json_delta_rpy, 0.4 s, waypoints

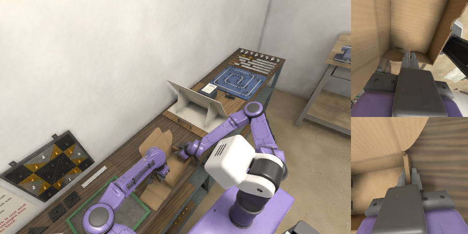R 528 -139 29, 66 17 -73, 25 -97 0, 15. L 454 38 64, 0 0 -100, -97 -26 0, 4. Base. Camera 27 213 976, 56 -41 -72, -66 -74 -9

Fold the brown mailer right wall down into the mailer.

{"right": {"position": {"x": 2.8, "y": 0.2, "z": -4.0}, "rotation": {"roll": 0.8, "pitch": -1.9, "yaw": 0.4}, "grip": 0.13}, "left": {"position": {"x": 0.8, "y": -1.1, "z": -0.1}, "rotation": {"roll": 0.1, "pitch": 0.2, "yaw": 0.0}, "grip": 0.07}, "base": {"forward": 0.1, "left": 0.0, "turn_left": 0.0}}
